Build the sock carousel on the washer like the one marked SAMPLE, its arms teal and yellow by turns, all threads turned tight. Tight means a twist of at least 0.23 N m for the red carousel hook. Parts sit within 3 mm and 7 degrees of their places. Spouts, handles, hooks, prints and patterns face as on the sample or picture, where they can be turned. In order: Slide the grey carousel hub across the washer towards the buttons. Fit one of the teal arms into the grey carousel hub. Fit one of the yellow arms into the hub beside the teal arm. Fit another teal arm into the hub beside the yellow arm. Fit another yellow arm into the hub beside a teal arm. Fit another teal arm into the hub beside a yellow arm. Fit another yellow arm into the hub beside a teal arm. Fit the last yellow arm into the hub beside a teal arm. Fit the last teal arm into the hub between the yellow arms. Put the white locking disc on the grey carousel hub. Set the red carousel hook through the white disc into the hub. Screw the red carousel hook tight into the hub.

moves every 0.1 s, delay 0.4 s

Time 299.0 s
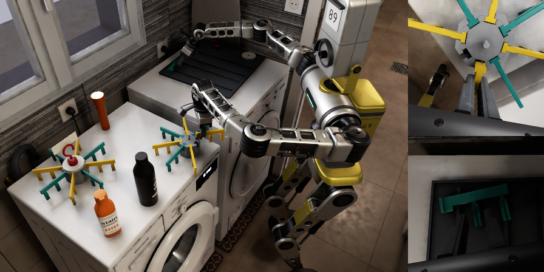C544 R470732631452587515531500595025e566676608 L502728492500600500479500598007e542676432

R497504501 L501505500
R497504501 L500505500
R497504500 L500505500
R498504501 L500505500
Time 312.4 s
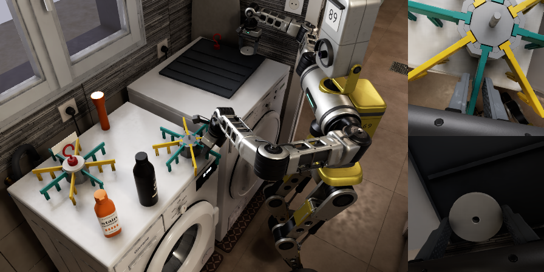C544 R558728653500600500416500554074e621686620 L505737478468593519553501585021e549671405

R473496440 L509499495508500513500
R474497440 L506499497505500509486
R474497440
R474497440
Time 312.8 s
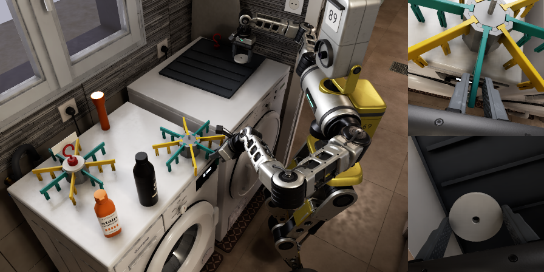C544 R548726628500600501416500554074e619686620 L512737475442573536553500585021e559678388

R474497440
R474497441
R474496441 L499500500500500500497
R474496440e450487484 L499500500500500500505
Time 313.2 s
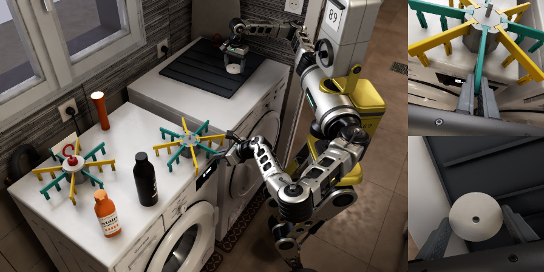C544 R537725602500600501416500554074e607683621 L515737473434564540553500585007e564684382

R474497440e447487478 L499499500499500499500
R473496441e448488473 L500499500499500498500
R474498441
R474496441
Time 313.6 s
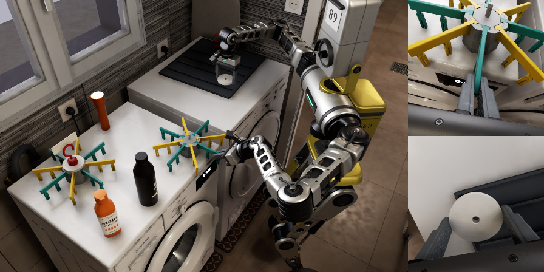C544 R526723576500600500416500554074e587680618 L514737473435564540553500585007e564684383

R474496440
R474497440
R474497440
R474496440
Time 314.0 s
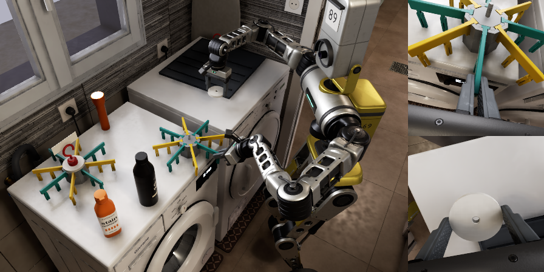C544 R516722554500600501416500554074e564675606 L514737474436565540553500585007e563683383

R474496441
R474497442
R475497444
R478498450
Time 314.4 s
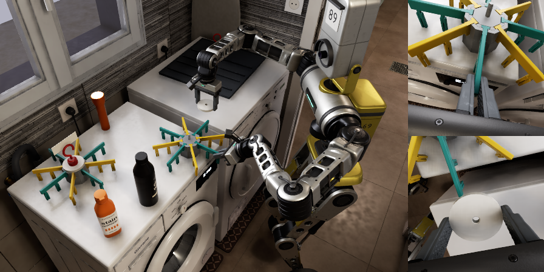C544 R504721525500600500416500554074e546673587 L514737474436565540553500585007e563683383

R482502460
R487507473
R492510486
R496509495
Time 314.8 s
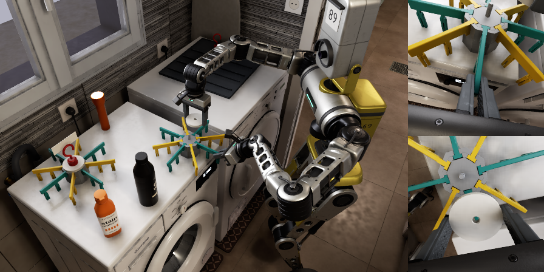C544 R493719500501600500416500554074e536671561 L514737474436565540553500585007e563683383

R498505499
R500502500
hold
R500500500
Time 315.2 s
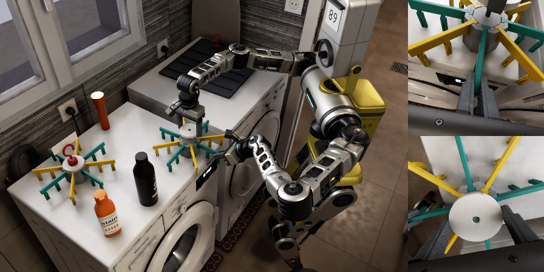C544 R489722490500600500416500554074e534673546 L514737473436565540553500585007e563683383

hold
R499502499
R499504499
R499505500
R500505500
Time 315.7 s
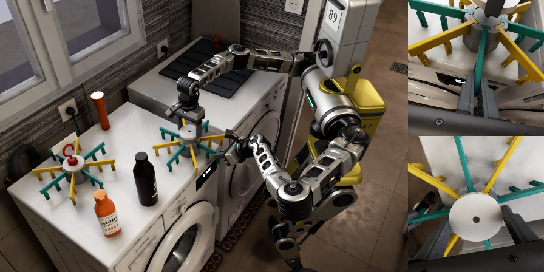C544 R489723490500600500416500554074e534673545 L514737473436565540553500585007e563683383

R500505500
R500505500
R500505501
R500505500
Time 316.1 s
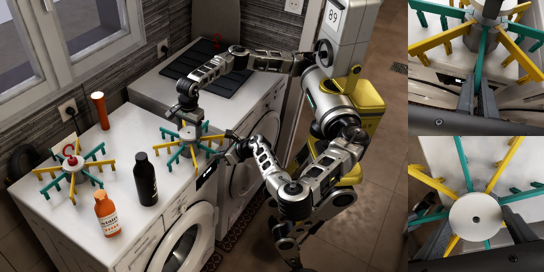C544 R488725489500600500416500554074e534674545 L514737473436565540553500585007e563683383

R500505500
R500505500
R500505500
R500505500
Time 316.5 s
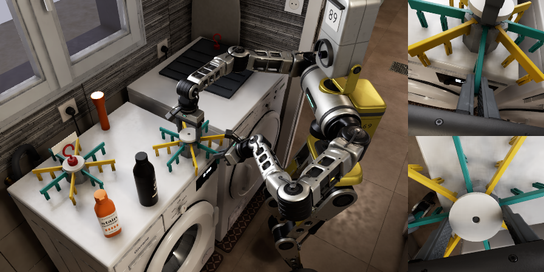C544 R488727489500600500416500554074e534675545 L514737473436565540553500585007e563683383

R500505500
R500505500
R500505500
R500504500
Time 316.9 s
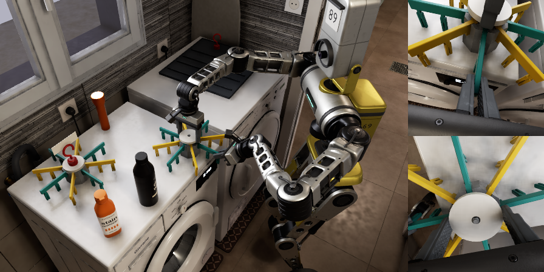C544 R488729489500600500416500554074e534676545 L514737473436565540553500585007e563683383

hold
hold
R500502500500500500515
hold
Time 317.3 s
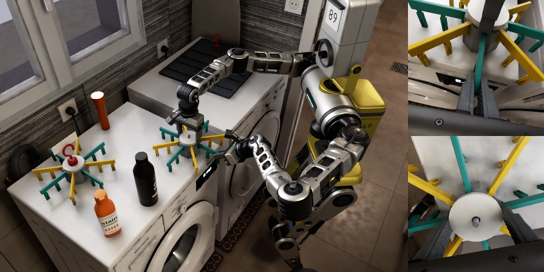C544 R488731489500600500416500554074e534677545 L514737473436565540553500585007e563683383

hold
hold
R500497500
R500490501
R500481504499501500500
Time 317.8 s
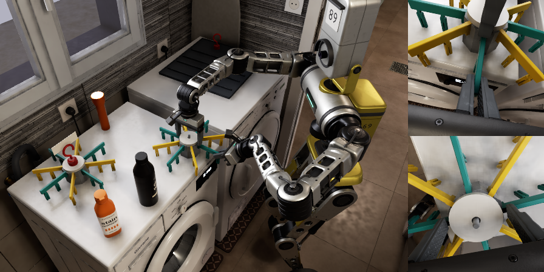C544 R488732489500600500416500554089e534678545 L514737473436565540553500585007e563683383

R502476511499504500500
R505477522498508501467e502485526
R507485535497512502500
R509494548497516503500
